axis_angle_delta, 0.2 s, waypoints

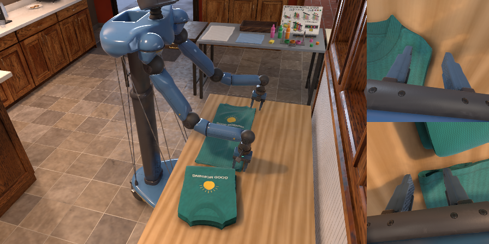R 571 -297 831, -13 0 -99, -99 1 13, 51. L 592 340 831, -14 0 -99, 99 -1 -14, 52. Base. Camera 686 -1541 2034, -27 77 -58, 95 30 -4

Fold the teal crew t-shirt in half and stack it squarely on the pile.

right position: 0.8 0.0 1.3; rotation: 0.12 -0.99 0.00 2.5; gripper: 6.0
left position: 0.9 0.0 1.4; rotation: -0.06 -1.00 0.00 2.2; gripper: 5.9
base: 0.0 0.0 0.0
